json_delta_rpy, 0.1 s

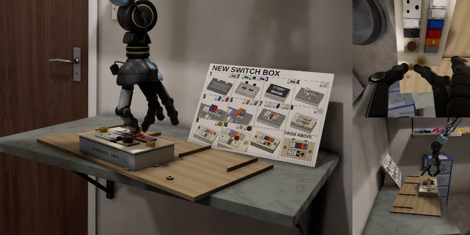R 554 -376 129, 7 -2 -100, 96 -26 7, 9, tips 0 -18 176, 30 105 172, 0 15 178, -30 100 174. Camera -355 -970 374, 86 46 -20, 48 -88 4

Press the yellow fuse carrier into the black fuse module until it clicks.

{"arm": {"position": {"x": 6.1, "y": 20.5, "z": -1.5}, "rotation": {"roll": -0.1, "pitch": -0.1, "yaw": 0.5}, "grip": 0.00, "index": {"index_x": 0.0, "index_y": -1.2, "index_z": 1.0}, "middle": {"middle_x": 0.0, "middle_y": 1.9, "middle_z": 1.0}}}
